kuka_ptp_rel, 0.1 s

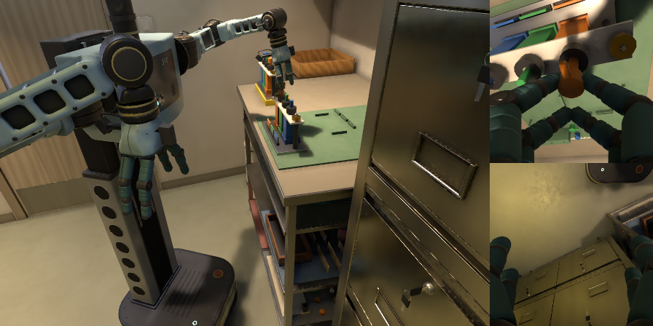R joints 91 94 -67 136 -72 107 134, 302 -329 1093, 0 0 -100, 0 100 0, 112, tips 19 -66 131, 19 66 131, -19 66 131, -19 -66 131. L joints 88 98 -74 123 -87 90 126, 387 408 1061, 21 -2 -98, -19 98 -6, 16, tips 18 16 130, 19 -16 131, -19 -6 127, -19 6 127. Torso joints 717. Base. Camera 605 -694 1402, -29 80 -52, 95 31 -6

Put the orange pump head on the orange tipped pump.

R: PTP_REL {A1 -0.02, A2 -0.04, A3 -0.02, A4 -0.05, A5 -0.03, A6 0.00, A7 -0.01}
L: PTP_REL {A1 -0.09, A2 -0.37, A3 0.13, A4 0.14, A5 -0.53, A6 0.55, A7 0.33}
L: GRIP(0.8)
